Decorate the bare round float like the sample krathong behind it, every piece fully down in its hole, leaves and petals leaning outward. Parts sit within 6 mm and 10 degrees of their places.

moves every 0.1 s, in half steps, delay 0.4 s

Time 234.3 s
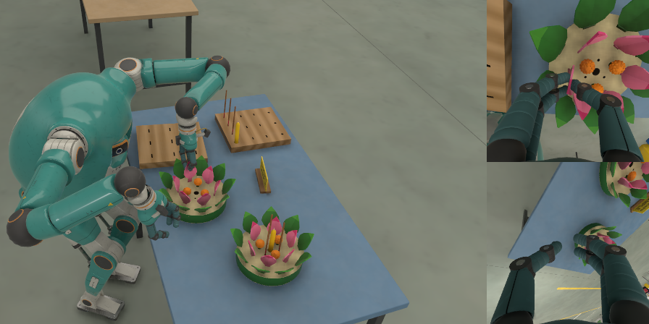C540 R473753479534591524542463583017t500482646i512516646m488517646e388738460 L480789584506600492542491410000t500510645i512496645m488497646e501733659

L500520500t500494497i500504498m500506497
L500514500t500498499i500501499m500502499
L500506500t500501500i500499500m500499500
Lt500502500i500498500m500498500
Lt500504500i500497500m500497500
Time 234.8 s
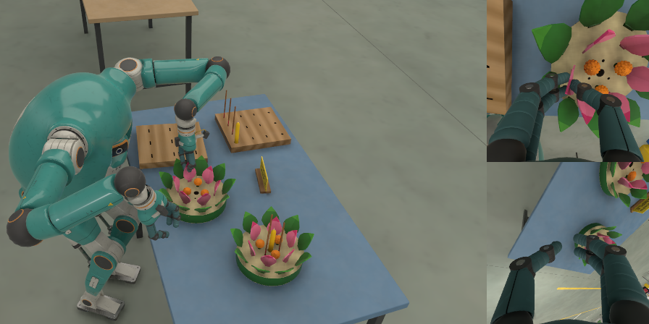C540 R473753479534591524542463583017t500482646i512516646m488517646e388738460 L480792585506600492542491410000t500510645i512496645m488497646e501735660

Lt500504500i500496500m500496500
Lt500507501i500491501m500489500
L500500500t500504501
Li500493501
hold
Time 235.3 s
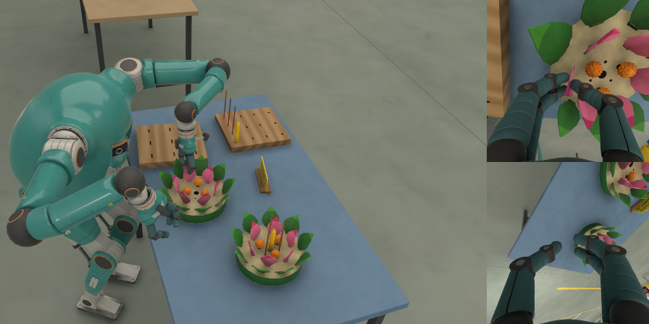C540 R473753479534591524542463583017t500482646i512516646m488517646e388738460 L480794585506600492542491410001t500513644i512494645m488495646e501736659

L499486504
L497470510500498500500t500502500i500496500m500496500
L504456520499490502500t500504500i500495500m500495500
L514450534501482503500
L537456560503470503500e487468567
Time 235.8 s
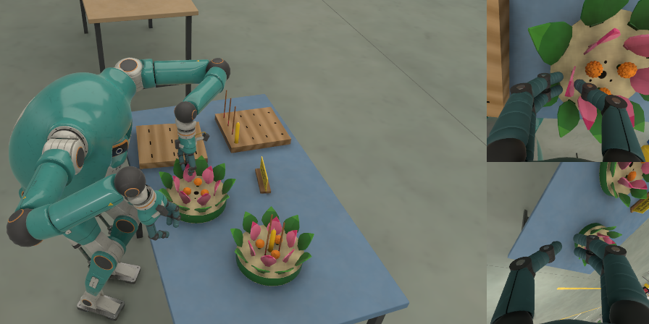C540 R473753479534591524542463583017t500482646i512516646m488517646e388738460 L480794585506600492542491410016t500518645i512485646m488485646e501736659

L560468582503462505500e477476598
L574476597503460505500
L579480601503462503500
L579482601503462503500
L579482599503464503500
